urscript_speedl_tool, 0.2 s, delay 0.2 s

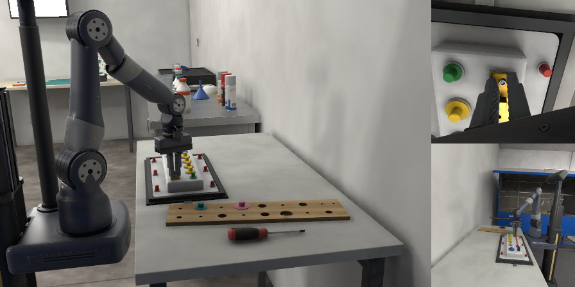R -143 458 1353, -1 100 -1, -85 -1 -52, 12. Base. Camera 531, -1 26 97, 100 3 0

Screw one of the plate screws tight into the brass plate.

speedl(in_tool([-0.001, -0.002, -0.001, -0.01, 0.01, -2.09]), a=5)
rq_move(226)
set_base([0.000, 0.000, 0.00])
